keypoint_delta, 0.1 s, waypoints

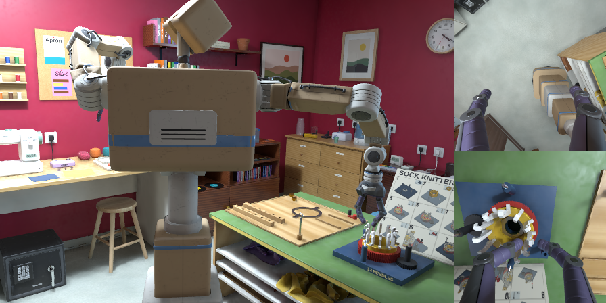R 507 473 1242, 0 100 0, -61 0 79, 23, tips 0 -20 146, 0 19 147. L -469 174 1597, 0 100 0, 99 0 12, 126, tips 0 75 146, 0 -74 147. Base. Camera 1380, 0 19 98, 100 -2 0

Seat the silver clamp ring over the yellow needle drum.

R500487501498501498498501498t500499500 L499500500501499500501499500 B500500500
